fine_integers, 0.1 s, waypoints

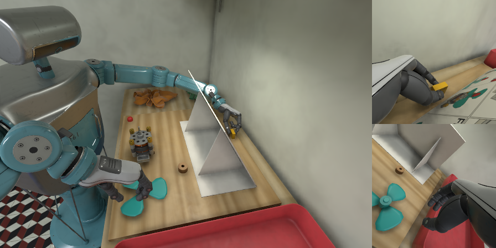R 490 -249 166, 0 0 -100, 92 39 0, 27, tips 15 26 124, 24 68 125, 6 68 125. L 759 199 38, 6 -79 -61, -100 -7 -1, 3, tips 15 -33 124, 16 -59 125, 7 -44 73. Base. Camera 659 -459 547, -14 79 -60, 98 17 1
49041,-24912,16631,-17300,-26167,25,2683,1494,2606,12415,2404,6754,12531,625,6824,12526,75937,19901,3808,17322,-16292,8685,301,1504,-3321,12414,1609,-5883,12543,652,-4362,7349,0,0,0

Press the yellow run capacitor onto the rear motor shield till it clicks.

49038,-24908,16662,-17300,-26167,25,2644,1492,2569,12416,2402,6673,12526,705,6740,12514,75919,19969,3893,17321,-16293,8687,60,1716,-4752,11975,1865,-4404,12004,651,-4353,7097,12,3,-2
